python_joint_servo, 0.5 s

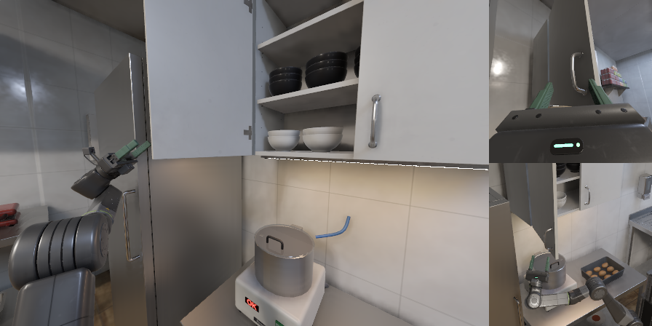R joints 20 43 39 -133 106 -114, 525 -284 1447, -57 -54 62, -68 73 0, 70. Torso joints 334. Camera -110 -72 1440, 63 -77 -10, -77 -63 0
arm.servo_j([0.342, 0.746, 0.685, -2.328, 1.846, -1.990])
arm.gripper.move(0.070)
torso.move(0.334)

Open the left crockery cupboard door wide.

arm.servo_j([0.344, 0.739, 0.697, -2.326, 1.848, -1.985])
